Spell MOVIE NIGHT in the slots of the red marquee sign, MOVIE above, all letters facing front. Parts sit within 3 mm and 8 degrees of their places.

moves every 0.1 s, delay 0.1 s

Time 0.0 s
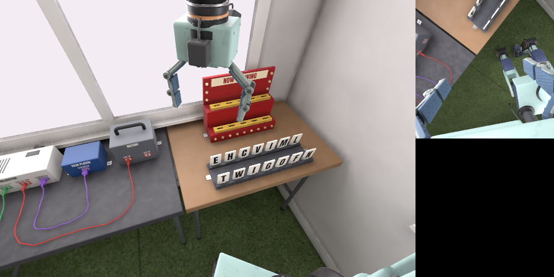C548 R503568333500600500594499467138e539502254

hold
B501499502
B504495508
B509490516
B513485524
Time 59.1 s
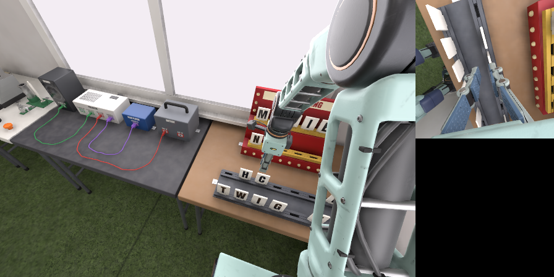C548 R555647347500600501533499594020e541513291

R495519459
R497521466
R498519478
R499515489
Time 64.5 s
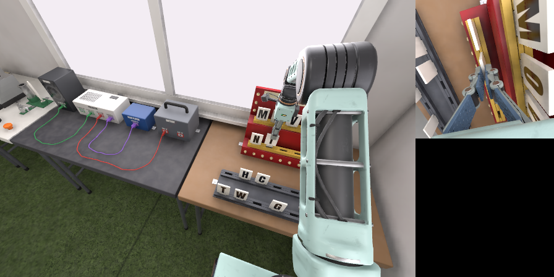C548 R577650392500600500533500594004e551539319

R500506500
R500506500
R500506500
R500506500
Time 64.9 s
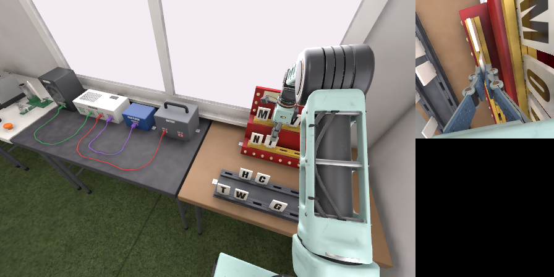C548 R577652392500600500533500594004e551540320

R500505500
hold
hold
R500500500
hold
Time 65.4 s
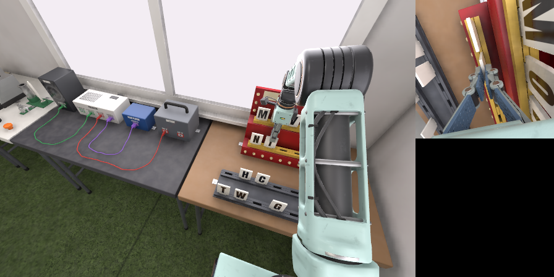C547 R577653392500600500533500594004e551540320

hold
hold
R500501501500500500514
hold
hold
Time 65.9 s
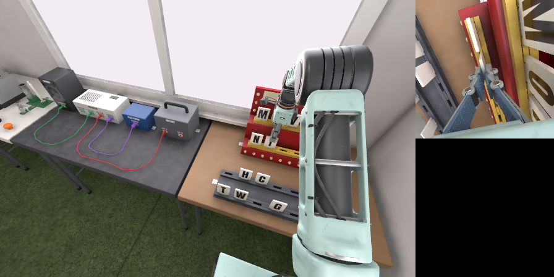C548 R577653392500600500533500594008e551540320

hold
R500498499
R500493500
R500486499
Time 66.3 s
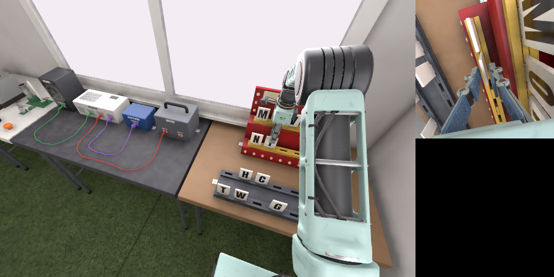C548 R577653392500600500533500594020e551540320

R500476495
R499470488
R498476472
R496488456
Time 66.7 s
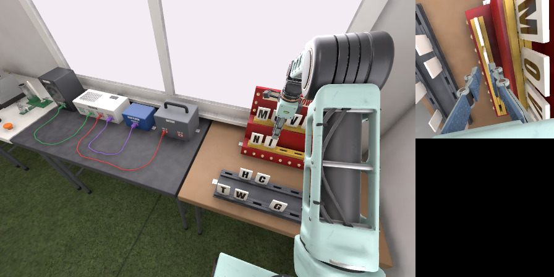C548 R576642388500600500533499594020e551534315

R496497448
R496502447
R496506448
R496509449e496482475
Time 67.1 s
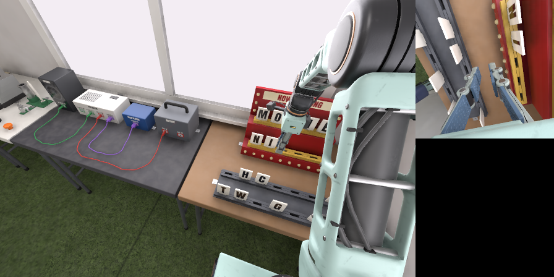C548 R574642365500600501533499594020e549520301

R496511448e496484476
R495512449e498486478
R496515450
R496517451
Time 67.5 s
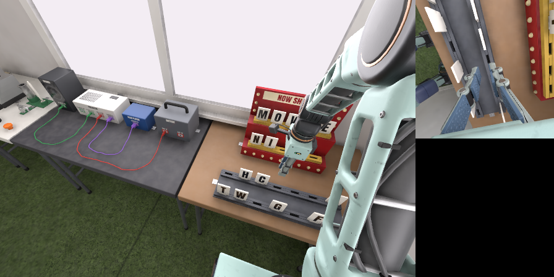C548 R572647343500600501533499594020e548513290

R496519456
R497520463
R498520476
R499517487
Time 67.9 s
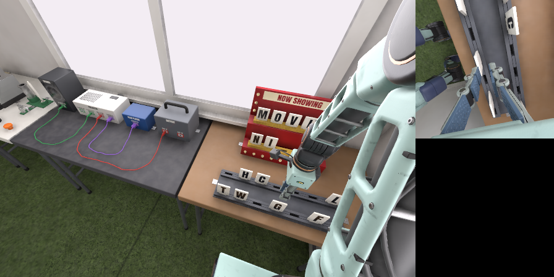C548 R570656325500600501533499594020e549510285

R500510495
hold
hold
R499505500
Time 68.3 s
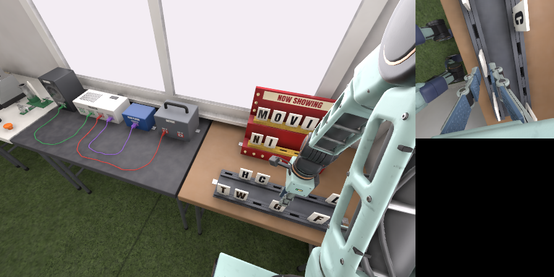C548 R570659323500600500533500594020e551511287

R499510500
R499514500
R500515500
R500514499
